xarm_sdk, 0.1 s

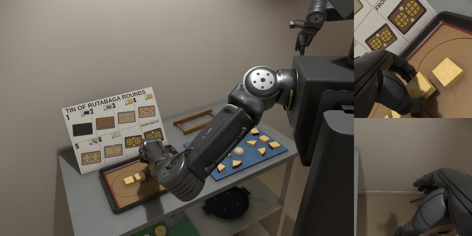R 568 21 430, 0 0 -100, 100 0 0, 81, tips 13 -10 103, 18 89 104, 3 90 105, -11 90 102, -24 88 86. L 209 599 44, 0 0 -100, -83 -56 0, 31, tips 12 -18 104, 19 -62 105, 5 -61 105, -9 -36 47, -18 -35 43. Base. Camera -582 280 781, 83 21 -51, 21 -98 -6
right.set_servo_cartesian([568.0, 21.2, 429.5, -179.9, 0.1, 90.0])
right.set_gripper_position(850)
right.move_thumb(12.5, -10.4, 103.3)
right.move_index(17.7, 89.0, 104.3)
right.move_middle(3.3, 89.6, 105.3)
right.move_ring(-10.5, 89.9, 102.2)
right.move_little(-23.7, 87.8, 85.8)
left.set_servo_cartesian([209.1, 599.3, 44.0, 179.9, 0.3, -55.7])
left.set_gripper_position(326)
left.move_thumb(12.4, -18.0, 104.4)
left.move_index(19.4, -62.4, 105.3)
left.move_middle(5.4, -60.7, 105.1)
left.move_ring(-8.7, -35.6, 46.9)
left.move_little(-18.2, -35.1, 42.7)
base.move(0.0, 0.0, 0.0)

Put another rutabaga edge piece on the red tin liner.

right.set_servo_cartesian([567.9, 21.1, 429.6, -179.9, 0.1, 90.0])
left.set_servo_cartesian([209.5, 598.0, 25.3, 180.3, 0.1, -56.2])
left.set_gripper_position(171)
left.move_thumb(13.6, -32.8, 101.3)
left.move_index(18.8, -54.1, 103.4)
left.move_middle(5.2, -54.4, 102.7)
left.move_ring(-8.4, -35.3, 47.0)
left.move_little(-17.9, -35.1, 42.7)
base.move(-0.2, -0.1, 0.0)
